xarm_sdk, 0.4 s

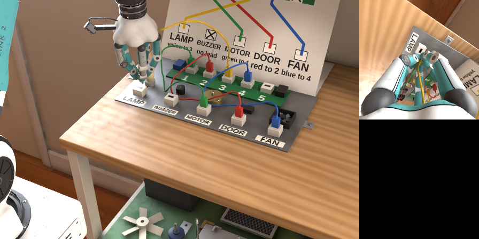R 613 70 891, 0 0 -100, 90 -44 0, 8, tips 0 -10 148, 14 -3 149, 7 11 147, -6 11 147, -14 -4 149. Base. Camera -264 -532 1583, 68 39 -62, 47 -88 -4
arm.set_servo_cartesian([613.0, 69.8, 890.8, 179.9, 0.3, 63.6])
arm.set_gripper_position(42)
arm.move_thumb(0.0, -10.3, 148.4)
arm.move_index(14.5, -3.1, 149.0)
arm.move_middle(6.6, 11.0, 147.2)
arm.move_ring(-6.1, 11.1, 147.3)
arm.move_little(-13.6, -3.9, 149.0)
base.move(0.0, 0.0, 0.0)

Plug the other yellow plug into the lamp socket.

arm.set_servo_cartesian([612.7, 74.5, 887.2, 180.1, 0.0, 87.2])
arm.set_gripper_position(0)
arm.move_thumb(0.0, 7.7, 138.1)
arm.move_index(8.8, -5.2, 146.7)
arm.move_middle(-0.5, -0.8, 139.4)
arm.move_ring(0.7, -2.1, 139.2)
arm.move_little(-4.6, -1.0, 144.6)
base.move(0.1, 0.0, 0.0)
